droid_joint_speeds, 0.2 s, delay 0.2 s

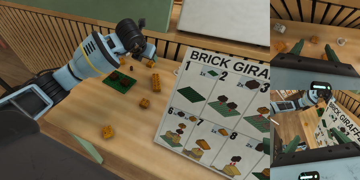R joints 87 38 -14 137 -82 90 9, 382 -114 275, 20 79 -57, 97 -25 -1, 110. L joints 88 29 -44 94 -145 83 34, 690 193 80, 64 -8 -76, -13 -99 0, 72. Torso joints 320. Base. Camera 212 32 436, 59 27 -76, 42 -91 0

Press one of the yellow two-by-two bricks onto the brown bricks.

[-0.01, 0.00, 0.00, -0.01, 0.00, 0.00, -0.02, 0.00, 0.01, -0.01, -0.01, -0.02, 0.00, -0.01, -0.01, 0.34, 0.000, 0.000, 0.000, 0.00]
